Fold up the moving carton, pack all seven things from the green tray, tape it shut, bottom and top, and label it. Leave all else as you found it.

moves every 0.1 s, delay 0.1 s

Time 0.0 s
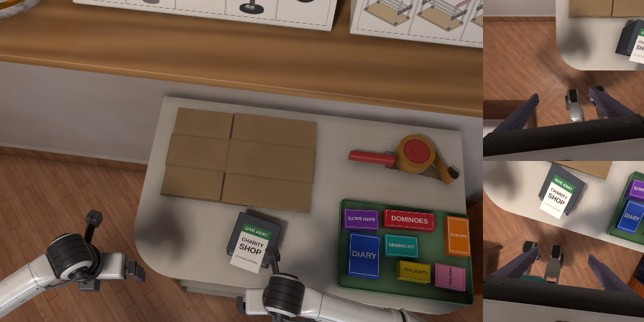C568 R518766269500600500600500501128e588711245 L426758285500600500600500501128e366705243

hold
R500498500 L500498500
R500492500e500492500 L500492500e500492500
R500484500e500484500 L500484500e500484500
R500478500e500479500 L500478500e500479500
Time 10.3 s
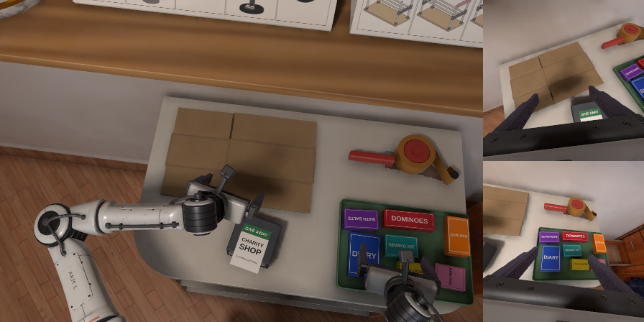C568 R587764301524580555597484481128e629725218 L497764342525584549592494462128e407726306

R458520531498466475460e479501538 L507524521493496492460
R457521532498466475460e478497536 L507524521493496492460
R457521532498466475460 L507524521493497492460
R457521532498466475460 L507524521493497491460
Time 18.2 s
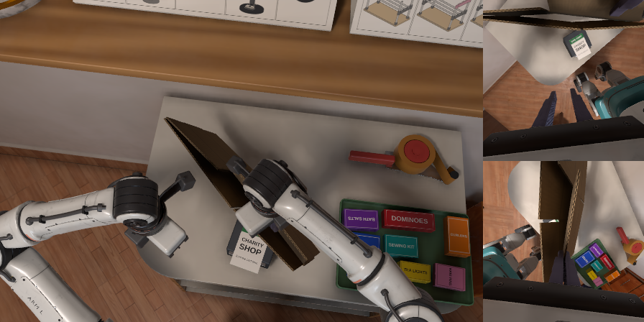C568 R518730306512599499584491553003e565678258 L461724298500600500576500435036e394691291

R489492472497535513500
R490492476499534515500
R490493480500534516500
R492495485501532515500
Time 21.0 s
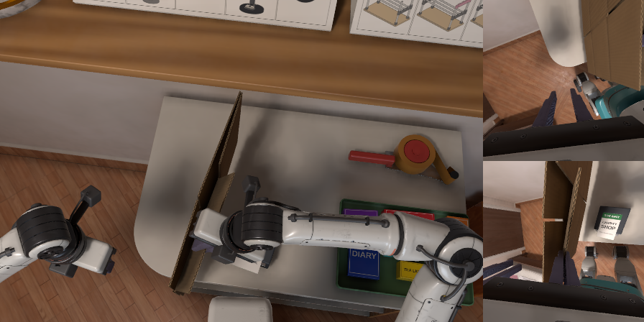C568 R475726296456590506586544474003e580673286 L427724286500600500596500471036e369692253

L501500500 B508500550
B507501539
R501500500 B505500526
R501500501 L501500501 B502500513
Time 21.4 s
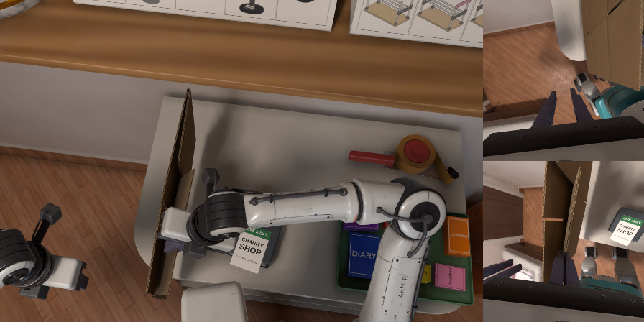C568 R462726295456590499589544488003e567673302 L416724278500600500599500486036e365692236

hold
R501499500
hold
L500500501
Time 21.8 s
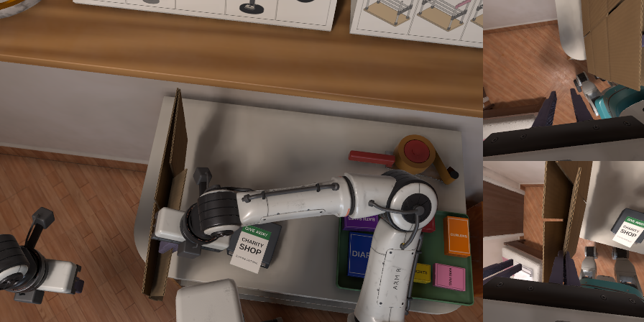C568 R461726295456590498589544490003e565673304 L415724277500600500599500489036e364691234

hold
L500500500
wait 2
R501511498500500499500 L511501527500500500494
R501523497499500498500 L522501553e520477538
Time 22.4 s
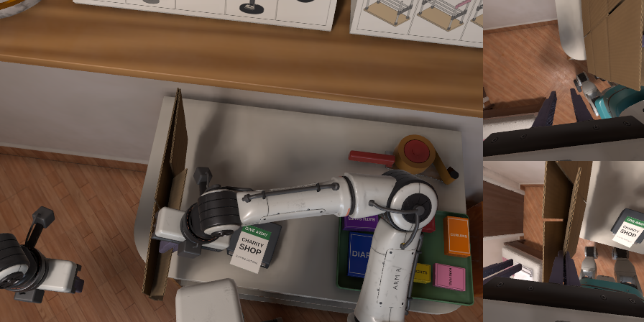C568 R461726295456590498589544490003e565673304 L415724277500600500599500489036e364691234

R501528499499499498500 L526502564e527473543
R501527498499499498500 L525501564e530480545
R500527496 L525502563e533487546
R501526497500500498500 L528503562e537491545
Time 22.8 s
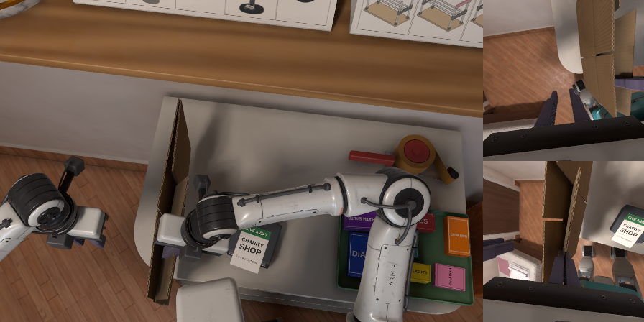C568 R461737294458591496591541490003e564676307 L425724302500600499599500489030e375682252

R501515499 L536502553e540492541
R501504499 L544503540e541493535
L550503520e536494526
R500499500 L550507505e529495518
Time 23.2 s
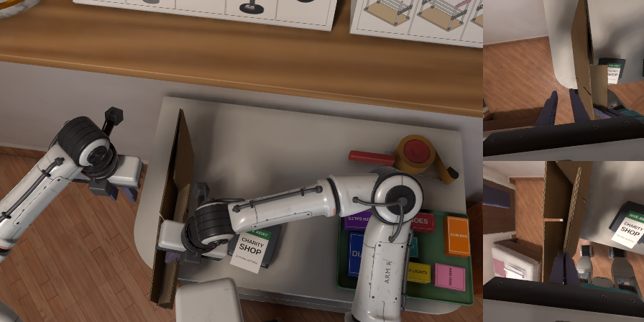C568 R461744293460592495591539489003e562678308 L440726324500600499599500489030e393678270

L536517498
R500499500500500500500 L519528498501500500489
L507533499
L502532500500500499500
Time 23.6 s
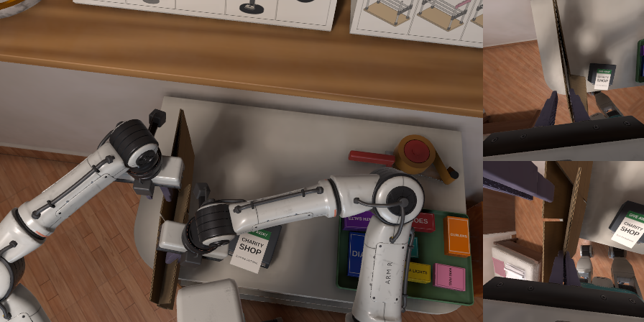C568 R462744293460592495591539489003e563678308 L456733325499600500599501489030e401679276

L500526500
L500519500
L500510500
L500503500500500500481
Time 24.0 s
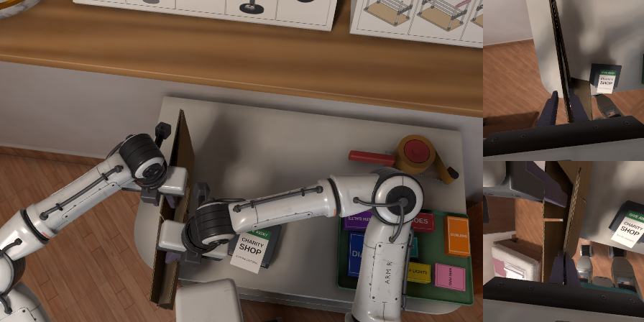C568 R462744293460592495591539489003e563678308 L457745325500600500599500489019e398684278

hold
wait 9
L500500501
hold
R500500500
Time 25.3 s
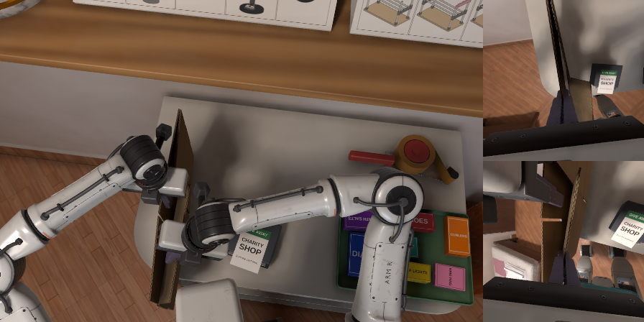C568 R462744293460592495591539489003e563678308 L457745325500600500599500488003e398684278

hold
R502500501 L498500500
R513500504 L487500501e493499495
R525500509 L475500501e485500490
R535499519 L467500496e477503485
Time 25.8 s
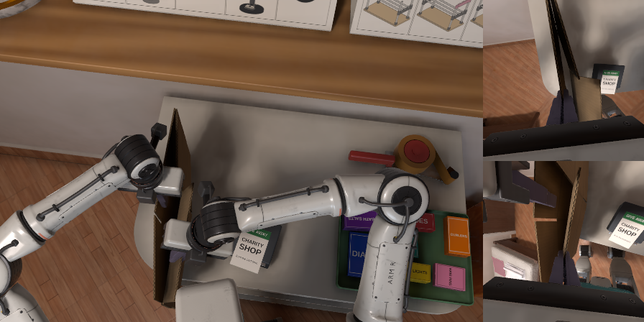C568 R465744294460591494591539490003e565679308 L453745326500600500599500489003e397684277

R539500529 L463500489499500498500e471506479
R537500542 L464500479499501494500
R531500551 L468500471498501489500
R520500558 L479499464498501485500
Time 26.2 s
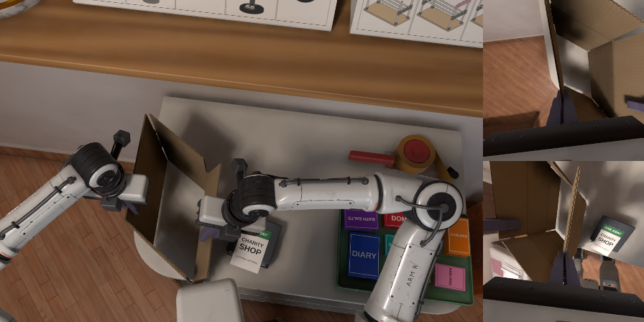C568 R481744308460591494592539491003e581685306 L437746320506600500599494489003e384687268

R510500562e498510505 L489500461498501483500
R498500560e486505508 L501500463498501482500
R489501554e475505512 L510500467498501482500
R483501544e472504511 L516499474498501484500
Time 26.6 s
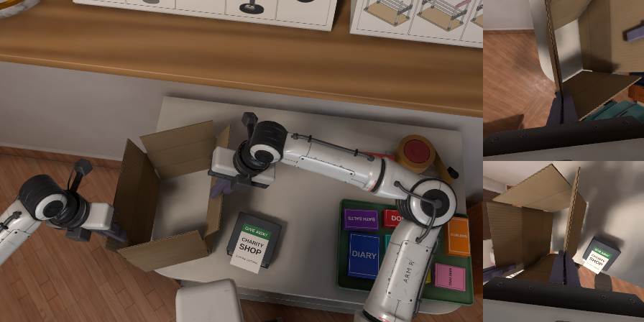C568 R484744332460592493592539490003e582691309 L433746304529596497595471490003e368696251

R483501532e474501508 L516499483499501485500
R494502513 L504500497499500487500
R505503496 L492501509500501489500
R514506479 L487503524502502499500
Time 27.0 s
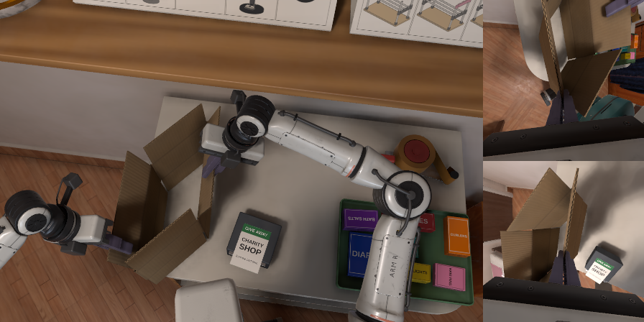C568 R480744342461592493592539491003e572692312 L436747299545589494589455492003e364702243

R518509466 L487504536503501511500
R512510461 L495505539503500516500e520481535
R505509465 L501506535503500516500e523480534
R500507478 L502505521503500512500
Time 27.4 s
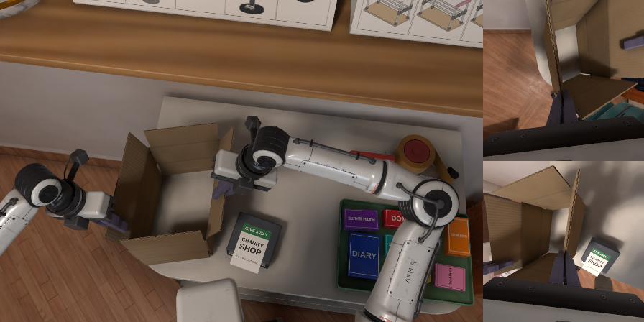C568 R486748328460592496591539489003e584692309 L432749313530595495595470490003e369699253

R499505492499499500527 L501504508502500507527
hold
hold
hold
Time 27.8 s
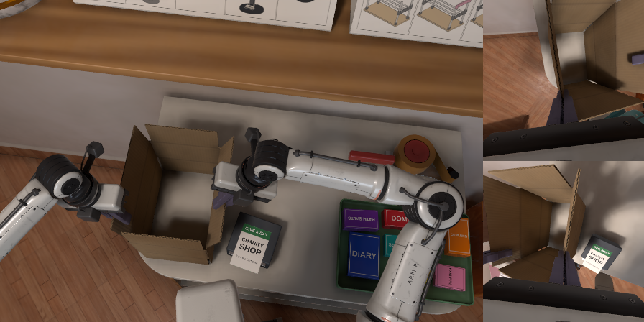C568 R486749325460592496591539489003e585692308 L433750317520598497597479489003e374695260

hold
hold
hold
hold
R511475502e506490493 L497484500
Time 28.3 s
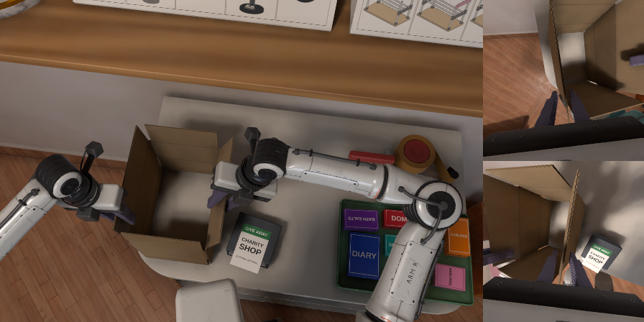C568 R486749325460592495591539489030e585693308 L433751317521598497597479489030e374695259

R519452505501498499520e509482488 L494467500
R510458514508487496500e491483497 L495460498501500501500
R494480525515474491500e467486508 L500466495503500502470
R480495534520465488500e452488512 L511480488506499503500
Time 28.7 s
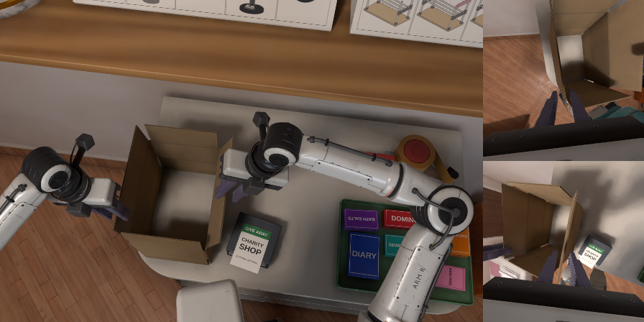C568 R491735327463593496593537499031e585687306 L431739317520598498597480489030e375691259

R474501538523461487500e448491510 L522492480509499505500
R473503539525460486500e448494508 L528496477511499505500
R472504541525460486500e454496504 L528497477511499505500
R470503542525460487500 L528497478511499505500
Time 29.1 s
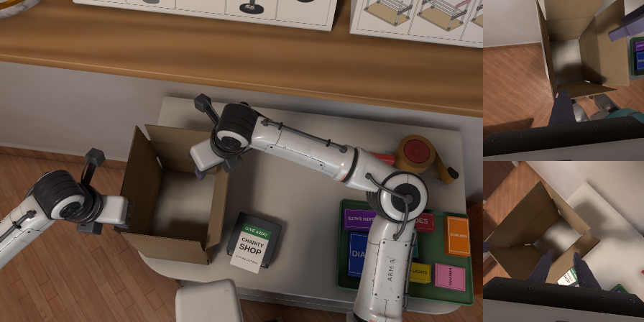C568 R481734343480597511581510557050e564683310 L439733309514598511599488488000e375686254

R470503541525460487500 L528498478511499505500
R471504540525460487500 L527502479510499505500
R472506537522463489500e480506501 L524508482509499504500
R480517524504475496500 L515518490505499502500
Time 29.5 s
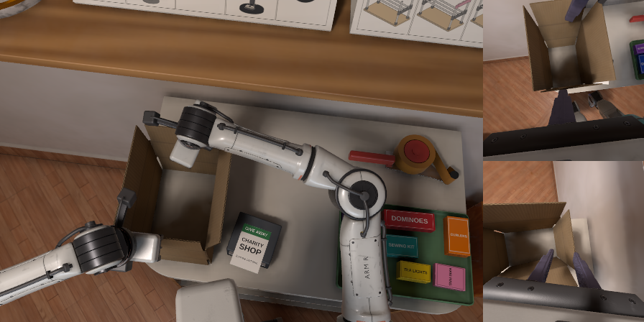C568 R469735361485593535533471590050e548684311 L451733300505596528599498489000e378678254

R490526508485489502500 L506525499
R495519494482497504500 L502519509e501504507
R496506482487499503500 L502507517
R496501474490500502500 L504503525
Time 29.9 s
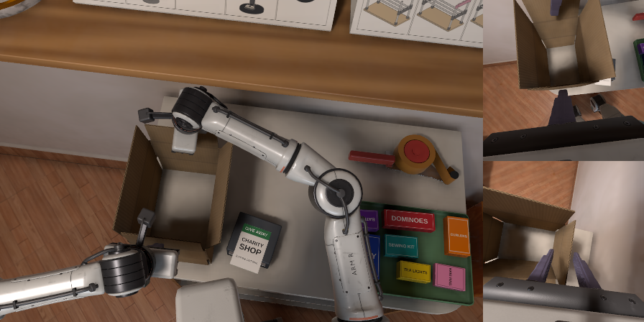C568 R463743365479595522510480597050e542692313 L455741299503595532599500490000e381678257

R496505471491501501500 L504508532
R496512470490500501500 L504515535
R496518471490500501500 L504521532
R497523476493500500500e506508503 L503526525
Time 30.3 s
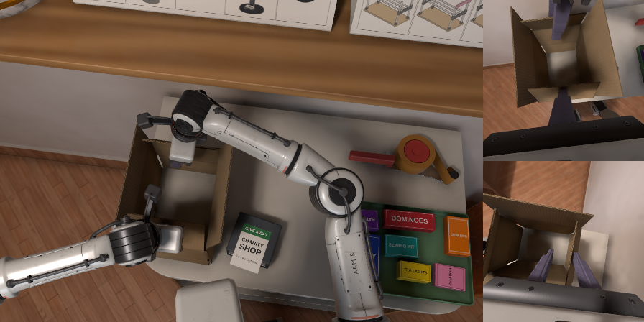C568 R461745354476597509511494599051e543694314 L457745311503595532599500489000e384680264

R497526481 L502527519
R498525487 L501522511
R499523492 L500517506e502504504
R500522497 L500517503
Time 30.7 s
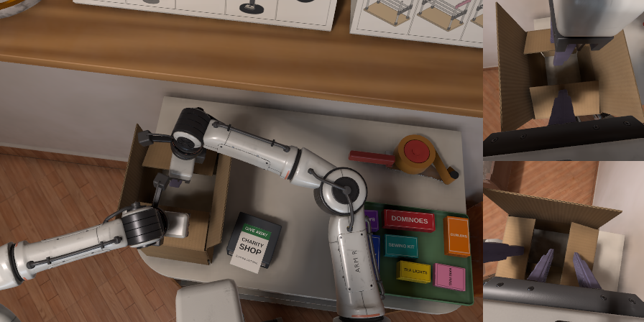C568 R460754346476597503511499599050e546697316 L458755319503595532599500489000e387685269

R500522499 L500518500
R501524504 L499521495
R501520507 L499517492
R503493506e500496499 L499492490
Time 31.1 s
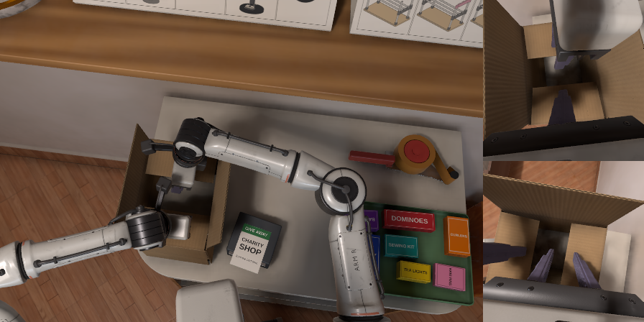C568 R460763345476597503511499599050e546702317 L458762320503594533599500489000e387687271

R505462503500500501500e503480496 L497464489498500499500
R507445499501500504500e512476495 L490454494495501495500
R509447494501500507540e521480496 L482458503492502489500
R511466489500500505540e523486497 L473466511488503484500
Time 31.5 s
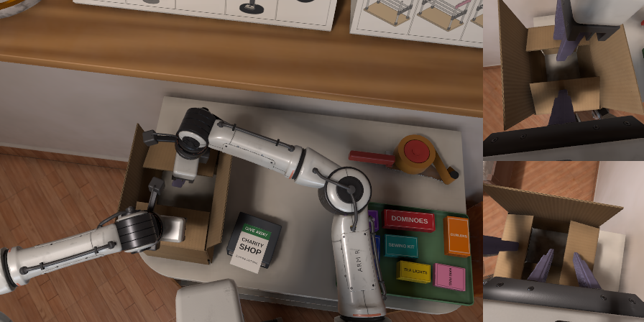C568 R462751346474596503511500599050e549696316 L456752316506595530599497489000e383684265

R512486484500500502540 L467471515485504481500
R509497482500500500540 L465473518484504479500
R506500483500500500540 L466474519485504480500
R503502486499500500538 L472481524488503484500
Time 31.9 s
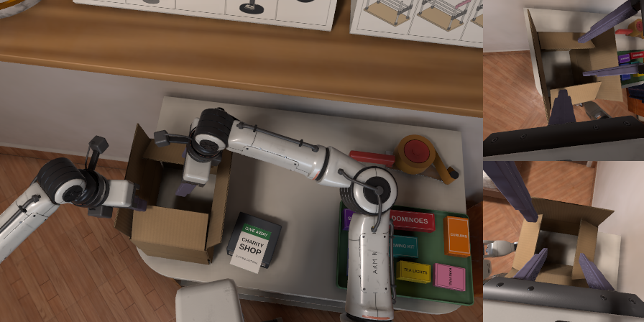C568 R467742340469595504511499599090e558692315 L443738322534594509594467488000e374692259

R501505490 L479490529491502488500
R500513495 L488501534495501494500
R499522498 L495508534
R500528499e502510503 L499507522e515498515
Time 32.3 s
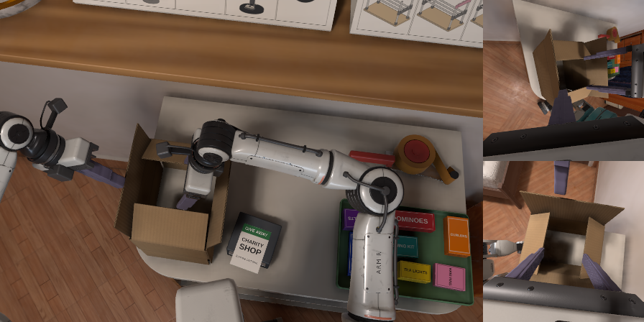C568 R467744335469595503511500599108e560693315 L433733334552585494585448491000e380696268

R500531500 L500503508
R500528500
R500524500
R501516500
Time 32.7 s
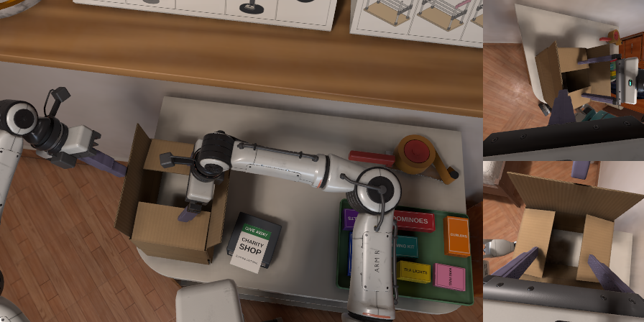C568 R467756335469595503511500599128e561698316 L433734340551586494585448491000e384696272

R501508500
R500504500500500499500
hold
hold
